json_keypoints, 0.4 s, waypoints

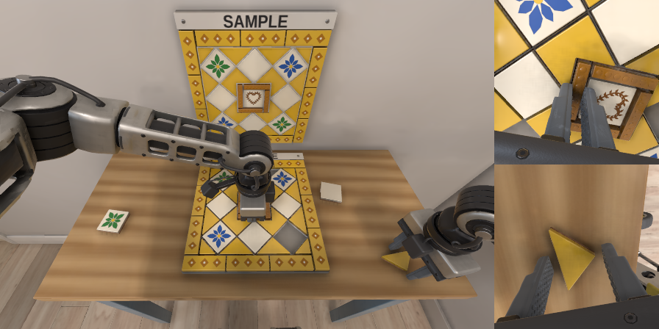R 260 -343 20, 0 0 -100, -99 -15 0, 51. L 367 -18 36, 0 0 -100, 100 -2 0, 11. Base. Head -1 49. Camera 118 -2 502, 66 -1 -75, -2 -100 0
{"right": {"points": [259.2, -342.5, 140.1, 294.5, -337.3, 20.2, 224.5, -347.9, 20.0]}, "left": {"points": [366.7, -17.9, 156.2, 382.3, -18.2, 36.3, 351.6, -17.6, 36.2]}, "base": [0.0, 0.0, 0.000], "head": [-0.022, 0.854]}

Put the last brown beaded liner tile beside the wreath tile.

{"right": {"points": [258.8, -342.7, 139.6, 274.4, -340.5, 19.7, 243.9, -345.2, 19.6]}, "left": {"points": [366.5, -17.8, 156.0, 402.1, -18.5, 36.1, 331.4, -17.1, 36.0]}, "base": [-0.1, 0.0, 0.000], "head": [-0.022, 0.852]}
